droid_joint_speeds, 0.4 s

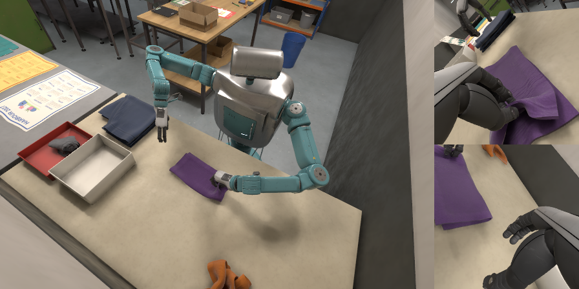R joints 137 75 -112 131 84 -55 28, 484 -241 913, 3 2 -100, 85 53 4, 67, tips 15 6 124, 22 88 125, 4 88 126. L joints 85 44 -67 98 107 -65 -45, 528 110 840, 0 -15 -99, 0 99 -15, 0, tips 17 -42 122, 22 -58 125, 4 -57 125. Torso joints 155. Base. Camera 923 282 1684, -55 -29 -79, -54 84 7

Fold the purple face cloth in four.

[0.00, 0.00, 0.00, 0.00, 0.00, 0.00, 0.00, 0.29, 0.000, 0.000, 0.000, 0.000, 0.000, 0.000, 0.000, 0.000, 0.000, 0.12, -0.12, -0.03, 0.00, -0.08, -0.06, 0.18, 1.00, 0.000, 0.000, 0.000, 0.000, 0.000, 0.000, 0.000, 0.000, 0.000, 0.000, 0.000, 0.000, 0.000]
